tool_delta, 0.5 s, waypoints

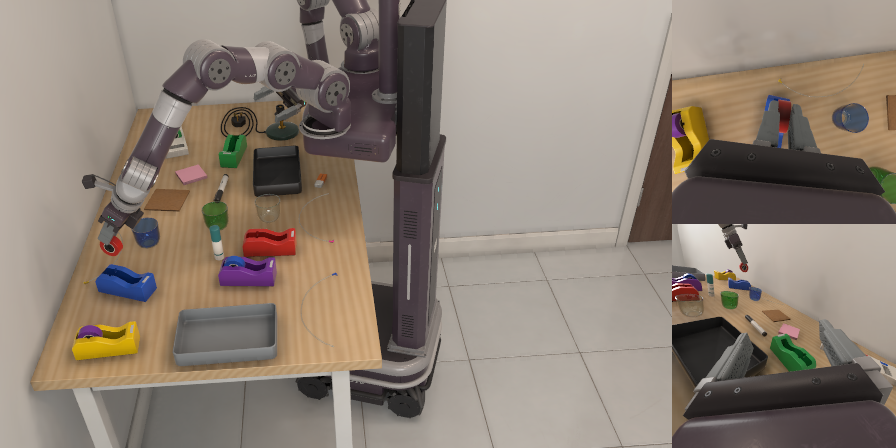R -247 962 1947, -73 7 -68, -64 -42 64, 94. L -568 954 1296, -54 83 15, 28 1 96, 18. Base. Camera 1895, -2 59 81, 100 4 0

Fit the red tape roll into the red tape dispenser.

R500500500 L376594393508491486482 B500500500
